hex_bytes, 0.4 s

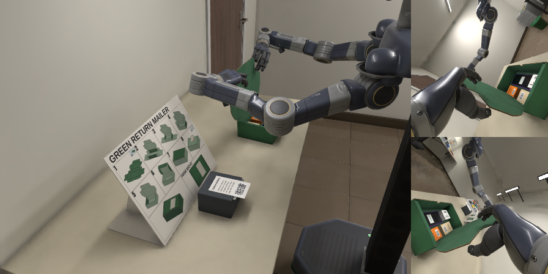R 230 528 1463, -39 75 -54, 14 -53 -84, 74, tips 15 2 124, 24 91 125, 6 92 125, -10 40 66, -22 39 60. L 109 529 1230, 21 74 63, -76 54 -37, 74, tips 15 -2 124, 24 -91 126, 6 -91 125, -10 -40 66, -22 -39 60. Base. Camera 742, -1 51 86, 100 2 0

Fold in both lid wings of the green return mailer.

80C80885D8E67FFAD547480080C8007FF7EE8008007DD80080080080080080080080D7F186071980052B5228017A57FA7FF81380080081C80080B7FB7F08048037EE800800800
